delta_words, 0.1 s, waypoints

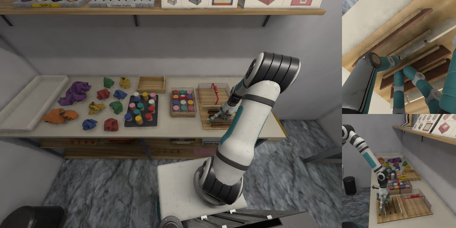R 396 773 539, 0 100 0, -3 0 100, 16, tips 0 -16 147, 113 -36 129, 9 12 147, -9 12 147, -113 -36 129. Base. Camera 854, 0 81 59, 100 0 0

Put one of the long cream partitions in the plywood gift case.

R right 1 down 2 away 2 cw 1 close 1t500501500i500500500m500500500r500500500l500500500
